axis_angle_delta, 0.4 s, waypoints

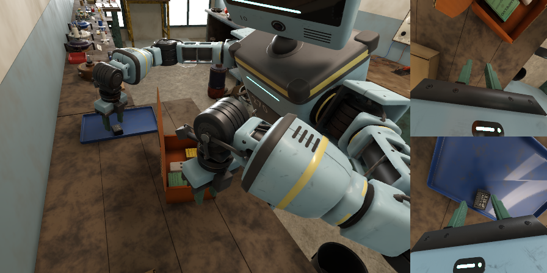R 626 -270 52, 9 -11 -99, -79 -62 0, 55. L 471 232 163, 2 -7 -100, -99 -17 -1, 30. Base. Camera 622 481 574, -37 -68 -64, -90 42 7

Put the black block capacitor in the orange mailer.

right position: -0.1 0.0 -2.9; rotation: 0.00 0.00 -1.00 28.1
left position: 0.1 0.0 -0.1; rotation: -0.14 -0.04 0.99 0.7; gripper: 2.9
base: 0.0 0.0 0.0
